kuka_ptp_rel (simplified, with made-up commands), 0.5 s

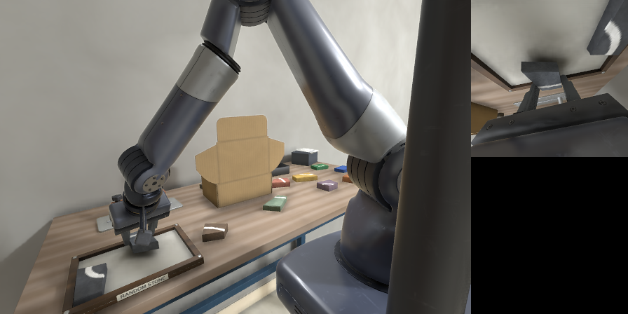R joints -62 42 97 -58 29 -84, 380 405 44, 54 15 -83, -27 96 0, 46. Torso joints 519. Base. Camera -143 374 322, 89 -40 -21, -41 -91 -5

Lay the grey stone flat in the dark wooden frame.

PTP_REL {A1 0.00, A2 1.27, A3 0.01, A4 -2.05, A5 -0.66, A6 2.32}
GRIP(36.4)
